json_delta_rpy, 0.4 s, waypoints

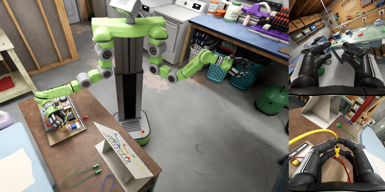R 421 -527 146, 73 55 -41, 68 -57 45, 0, tips 18 -1 145, 18 8 146, -18 11 145, -18 -10 144. L 496 640 543, 54 83 -10, 71 -52 -48, 29, tips 18 23 147, 18 -23 146, -18 -23 146, -18 23 146. Base. Camera 1129 -162 1078, -68 19 -71, 21 98 6

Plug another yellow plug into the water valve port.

{"right": {"position": {"x": -33.0, "y": 1.8, "z": -13.5}, "rotation": {"roll": 24.3, "pitch": 1.5, "yaw": -15.1}, "thumb": {"thumb_x": 0.6, "thumb_y": 27.7, "thumb_z": -18.8}, "index": {"index_x": 0.0, "index_y": -42.2, "index_z": -31.8}, "middle": {"middle_x": 0.0, "middle_y": -37.2, "middle_z": -25.7}, "ring": {"ring_x": 0.0, "ring_y": 36.1, "ring_z": -24.9}}, "left": {"position": {"x": -0.2, "y": -0.1, "z": -0.3}, "rotation": {"roll": 0.0, "pitch": -0.1, "yaw": 0.0}, "thumb": {"thumb_x": 0.0, "thumb_y": 0.7, "thumb_z": 0.3}, "index": {"index_x": 0.0, "index_y": -0.3, "index_z": 0.1}, "middle": {"middle_x": 0.0, "middle_y": -0.3, "middle_z": 0.1}, "ring": {"ring_x": 0.0, "ring_y": 0.3, "ring_z": 0.1}}, "base": {"forward": 0.1, "left": 0.1, "turn_left": 0.0}}
